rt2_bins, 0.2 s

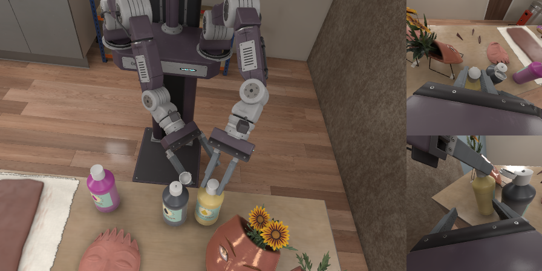R 605 178 117, 65 62 -44, 70 -72 1, 98. L 694 202 185, 68 -31 -67, -42 -91 0, 33. Camera 1074 141 836, -65 3 -76, -6 99 9

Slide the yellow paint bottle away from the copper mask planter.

0 128 128 128 128 128 128 27 110 136 127 128 128 112 202
